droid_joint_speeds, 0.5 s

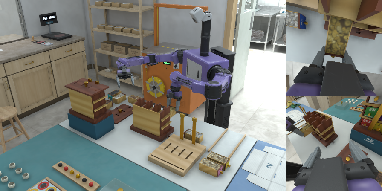R joints 69 53 119 85 -32 -76 -39, 593 -154 230, 15 86 -49, 99 -17 0, 94. L joints 101 48 79 136 49 107 -96, 366 133 127, 17 10 -98, 51 -86 0, 56. Torso joints 720. Base. Camera 1122 1537 1009, -32 -84 -44, -93 38 -3

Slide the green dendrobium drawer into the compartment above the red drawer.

[0.00, 0.00, 0.00, 0.00, 0.00, 0.00, 0.00, 0.00, 0.04, 0.12, -0.07, -0.24, 0.04, -0.10, -0.31, 0.51, 0.000, 0.000, 0.000, 0.000]
